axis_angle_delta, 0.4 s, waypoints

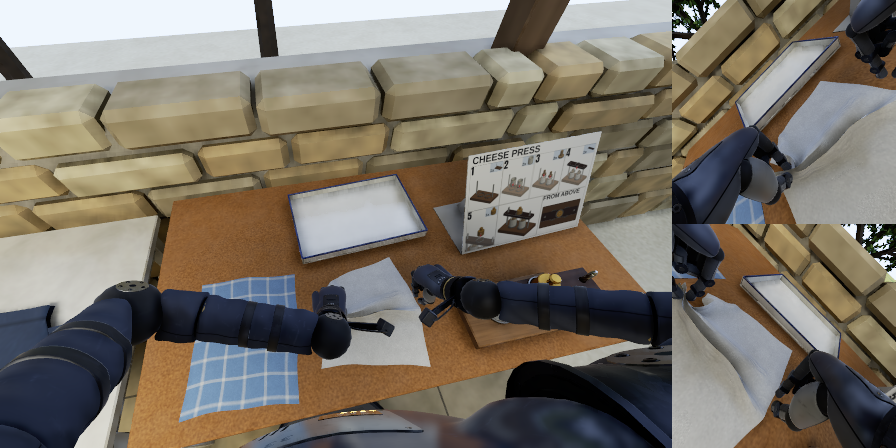R 360 -274 56, -1 0 -100, 97 26 -1, 1, tips 15 31 124, 17 50 125, 6 43 74, -10 40 66, -22 39 60. L 350 -59 57, -1 0 -100, -99 16 1, 0, tips 12 -39 122, 17 -53 124, 6 -45 62, -10 -43 56, -22 -42 51. Base. Camera 122 -14 752, 58 -11 -81, -19 -98 0

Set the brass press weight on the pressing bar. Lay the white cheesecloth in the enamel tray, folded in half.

right position: -0.2 0.3 -0.4; gripper: 3.8; thumb: 0.0 -2.4 0.0; index: -0.2 3.5 0.0; middle: 0.0 0.0 0.0; ring: 0.0 0.0 0.0; little: 0.0 0.0 0.0
left position: 0.0 0.0 -0.5; thumb: 0.5 -1.7 -0.7; index: 0.4 1.8 -0.9; middle: 0.0 0.0 0.1; ring: 0.0 0.0 0.0; little: 0.1 0.1 0.1
